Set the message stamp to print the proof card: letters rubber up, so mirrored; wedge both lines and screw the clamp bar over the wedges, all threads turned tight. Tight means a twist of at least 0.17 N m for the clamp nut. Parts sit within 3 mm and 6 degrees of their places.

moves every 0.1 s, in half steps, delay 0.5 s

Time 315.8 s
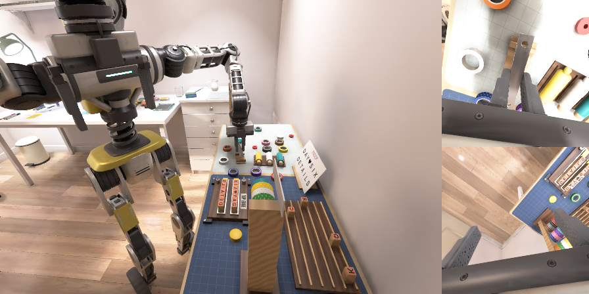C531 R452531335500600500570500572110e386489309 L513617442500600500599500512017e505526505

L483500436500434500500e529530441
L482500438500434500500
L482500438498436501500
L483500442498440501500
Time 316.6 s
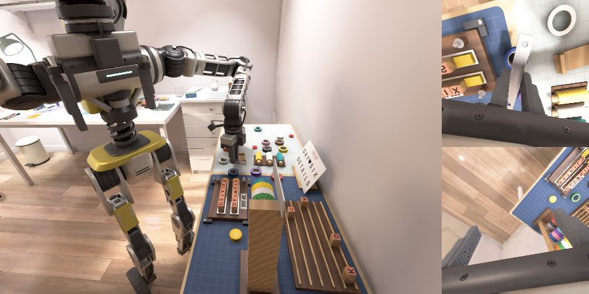C531 R452531335500600500570500572110e386489309 L504614413500600500542500591017e518540481

hold
hold
hold
L500500485
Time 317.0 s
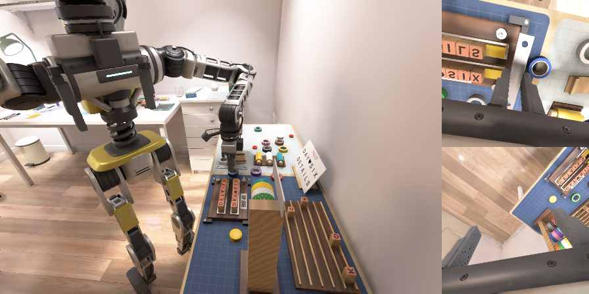C531 R452531335500600500570500572110e386489309 L502614405500600500514500599017e520544473

L498502470
L496508471
L497512479
L498512490
L498512496
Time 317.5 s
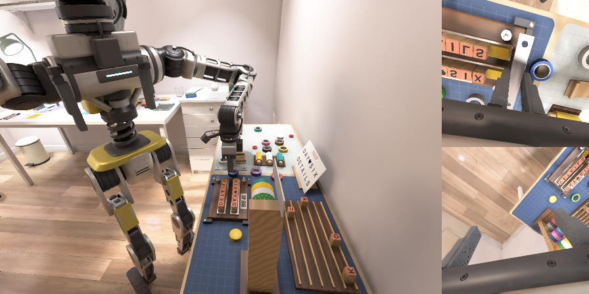C531 R452531335500600500570500572110e386489309 L501615404500600500510500599017e520545471

L500512500
L500512500
L500512500
L500514500
